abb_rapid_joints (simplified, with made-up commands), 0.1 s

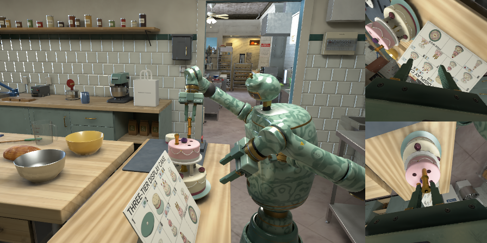R joints 130 13 -82 82 151 -103 27, 466 50 346, 6 37 -93, -99 17 0, 22. L joints 107 116 -66 123 149 -87 40, 358 433 271, 59 -41 -69, 9 89 -46, 65. Torso joints 258. Base. Camera 488 1198 637, 1 -97 -26, -100 -1 1
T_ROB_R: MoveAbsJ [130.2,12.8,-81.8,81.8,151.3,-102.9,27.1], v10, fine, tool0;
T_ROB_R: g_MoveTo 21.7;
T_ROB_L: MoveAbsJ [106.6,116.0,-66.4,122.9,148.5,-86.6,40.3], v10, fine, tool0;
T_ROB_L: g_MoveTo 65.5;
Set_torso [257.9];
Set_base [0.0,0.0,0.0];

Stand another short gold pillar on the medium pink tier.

T_ROB_R: MoveAbsJ [131.9,3.6,-81.3,71.4,151.6,-103.7,27.0], v500, fine, tool0;
T_ROB_R: g_MoveTo 0.0;
T_ROB_L: MoveAbsJ [106.6,116.0,-66.4,122.9,148.6,-86.5,40.3], v10, fine, tool0;
T_ROB_L: g_MoveTo 65.2;
Set_base [0.0,0.1,0.0];
